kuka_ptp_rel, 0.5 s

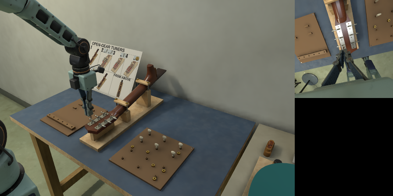R joints -39 21 -23 116 12 45 3, 430 141 144, 1 1 -100, 10 -99 -1, 2. Torso joints 405. Base. Camera -5 -602 672, 64 59 -50, 67 -74 -2

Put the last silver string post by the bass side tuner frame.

PTP_REL {A1 0.81, A2 1.69, A3 0.72, A4 0.89, A5 1.12, A6 -2.46, A7 -1.09}
GRIP(0.0)
